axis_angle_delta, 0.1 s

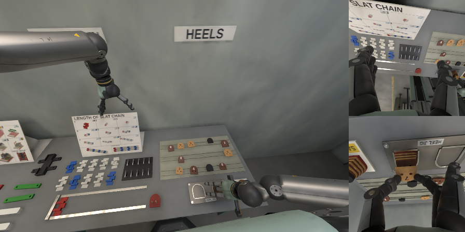R 283 -296 887, 34 -1 -94, 4 100 0, 26, tips 0 -21 145, 23 87 141, 0 22 147, -23 87 142. L 640 220 1197, 0 0 -100, 0 -100 0, 126, tips 0 76 145, 23 -74 147, 0 -74 147, -23 -74 147. Base. Camera 136 -13 1594, 71 -10 -69, -14 -99 0

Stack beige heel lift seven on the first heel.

right position: 0.0 0.1 -0.4; gripper: 1.1; thumb: 0.0 1.1 -0.4; index: 0.0 0.1 -0.1; middle: 0.0 -1.8 -0.7; ring: 0.0 0.1 -0.2
left position: 0.0 0.0 0.0
base: 0.0 0.0 0.0
